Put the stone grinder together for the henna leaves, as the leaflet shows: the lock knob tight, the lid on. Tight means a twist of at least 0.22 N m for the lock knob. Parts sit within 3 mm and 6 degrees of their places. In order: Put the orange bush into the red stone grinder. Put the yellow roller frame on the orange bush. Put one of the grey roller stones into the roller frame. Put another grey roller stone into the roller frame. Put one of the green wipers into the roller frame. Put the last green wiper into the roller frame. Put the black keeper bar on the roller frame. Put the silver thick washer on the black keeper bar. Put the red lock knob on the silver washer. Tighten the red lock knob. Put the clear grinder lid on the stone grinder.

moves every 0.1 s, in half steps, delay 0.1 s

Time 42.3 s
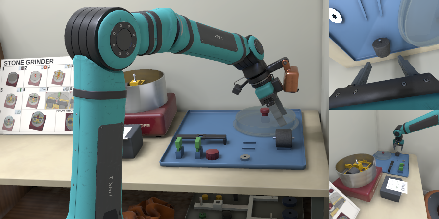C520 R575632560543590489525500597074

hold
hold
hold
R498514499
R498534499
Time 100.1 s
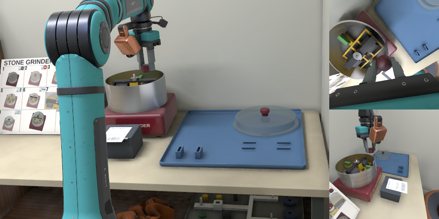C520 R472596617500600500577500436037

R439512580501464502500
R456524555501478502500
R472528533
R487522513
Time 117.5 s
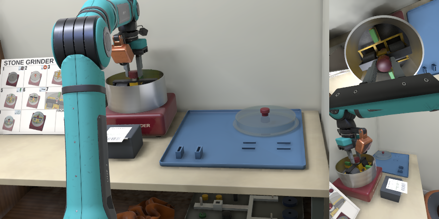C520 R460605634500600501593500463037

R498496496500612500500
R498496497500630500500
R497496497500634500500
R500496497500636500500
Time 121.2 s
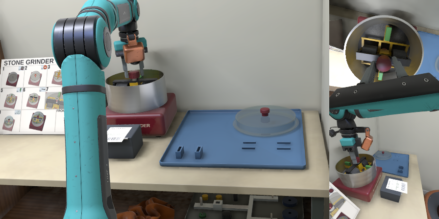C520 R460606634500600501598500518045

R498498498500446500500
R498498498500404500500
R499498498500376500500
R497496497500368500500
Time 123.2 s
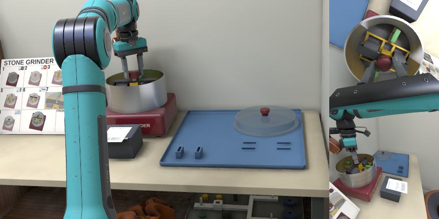C520 R460606634500600499410500456045

R499496499500358500500
R499496498500360500500
R499498498500362500500
R500498498500364500500
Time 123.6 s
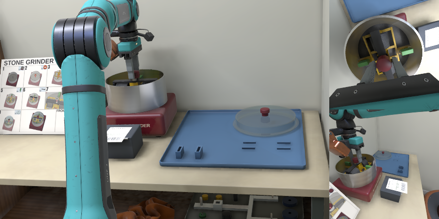C520 R460606634501600500483500402045

R498496498500364500500
R498496500500364500500
R498496499500364500500
R498498499500378500500
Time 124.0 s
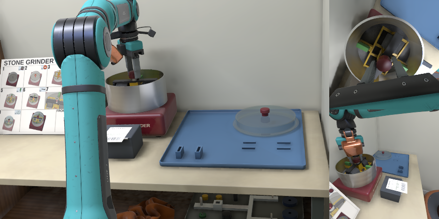C520 R460606634501600501559500419045

R499498499500418500500
hold
R498498496500488500500
hold
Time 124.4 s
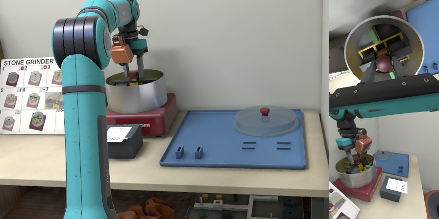C520 R460606634500600501593500462045

hold
R499496498499500498460
R499496498499500498460
R499496498500500500460
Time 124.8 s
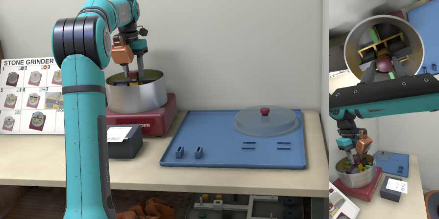C520 R460606634500600501593500463044

R499496498500500500490
R499496498500502500490
R499496498500532500490
R499496498500576500500
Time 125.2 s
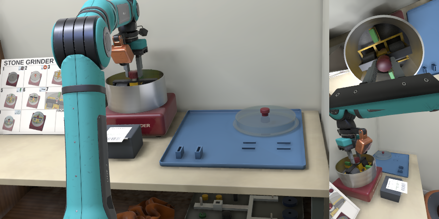C520 R460606634500600500593500463037

R499496498500612500500
R499496498500630500500
R499496498500634500500
R500496497500636500500
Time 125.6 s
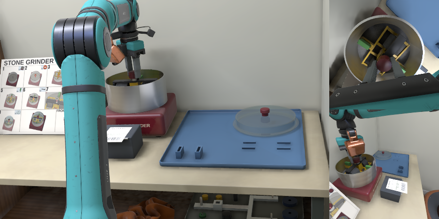C520 R460606634500600500553500415037

R499498497500636500500
R499498498500638500500
R498498498500640500500
R500498498500642500500
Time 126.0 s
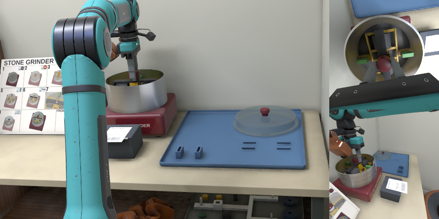C520 R460606634500600500476500403037

R499498498500642500500
R499498498500642500500
R499498499500642500500
R499498497500642500500
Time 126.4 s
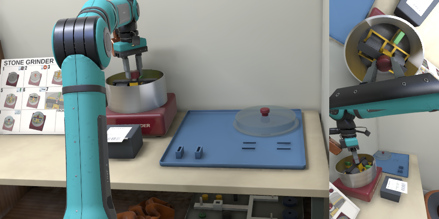C520 R460606634500600500412500453037

R499498497500642500500
R498498498500642500500
R498498498500642500500
R500498498500642500500
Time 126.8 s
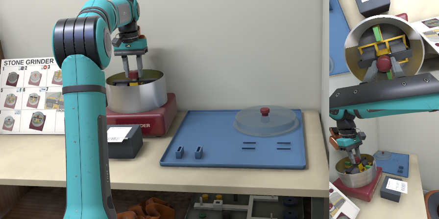C520 R460606634500600500406500534037

R499498498500642500500
R499498498500642500500
R498498499500640500500
R498498499500638500500
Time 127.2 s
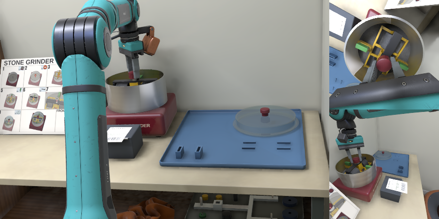C520 R460606634499600500462500593037

R499498498500636500500
R500498498500636500500
R500498498500636500500
R499498498500636500500
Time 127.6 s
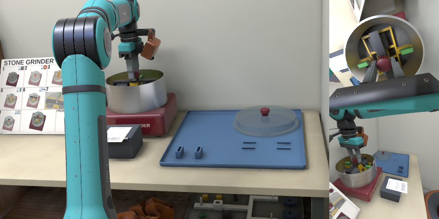C520 R460606634499600500531500595037

R499498498500636500500
R499498498500634500500
R500498497500604500500
R499498497500562500500
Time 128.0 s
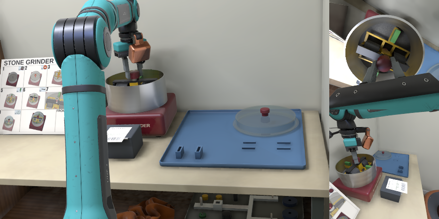C520 R460606634500600501594500535037

hold
hold
hold
hold
R498498498500500500510
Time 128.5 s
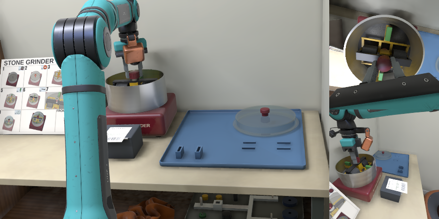C520 R460606634500600501598500518037

R498498498500500500508
hold
R498496498
R498496498500486500500
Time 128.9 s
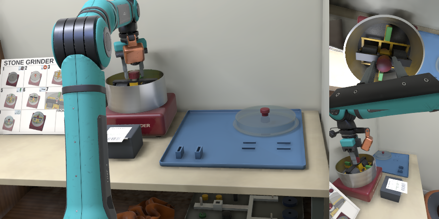C520 R460606634500600500598500518045

R498496498500446500500
R498496498500404500500
R499496498502376501500
R499496497502368501500
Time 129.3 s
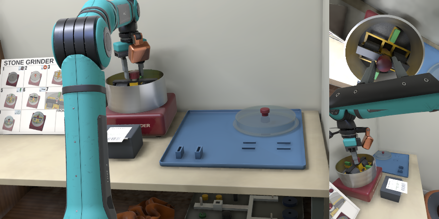C520 R460606634500600500591500542045

R500498497501366498500
R499498499501364499500
R499498498502364499500
R499496498500364500500
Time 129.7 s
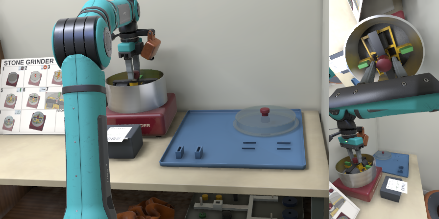C520 R460606634499600500525500597045

R499496496500364500500
R498496498500362500500
R499496498502360500500
R499496497502358501500
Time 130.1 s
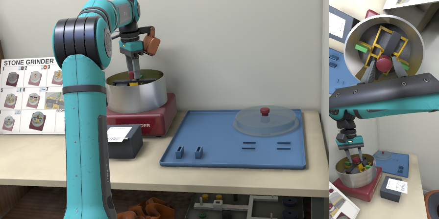C520 R460606634499600499447500585045

R500498497500358500500
R497498497500358500500
R497498499500358500500
R498496499500358500500
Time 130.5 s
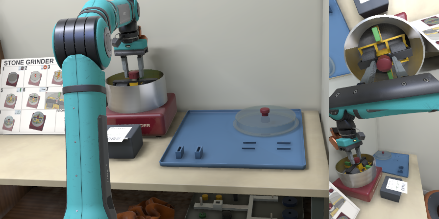C520 R460606634500600499402500518045

R500496498500358500500
R498498498500358500500
R499498497500358500500
R499496497500356500500
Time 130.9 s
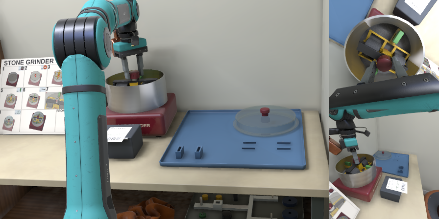C520 R460606634501600499421500439045

R500496497500358500500
R499496498500360500500
R499498498498362501500
R498498498498362500500
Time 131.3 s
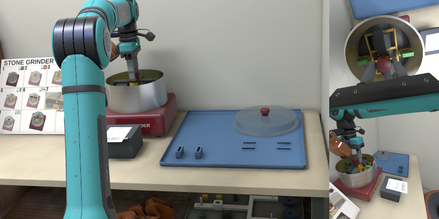C520 R460606634501600500492500400045

R498498498500364500500
R499496498500364500500
R499496497500364500500
R500496497500378500500
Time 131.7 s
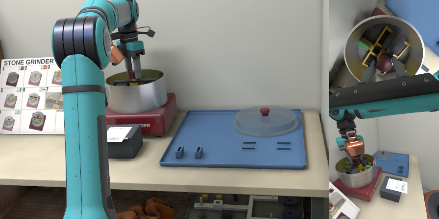C520 R460606634501600501567500426045

R499498499500418500500
R499498498500460500500
hold
hold
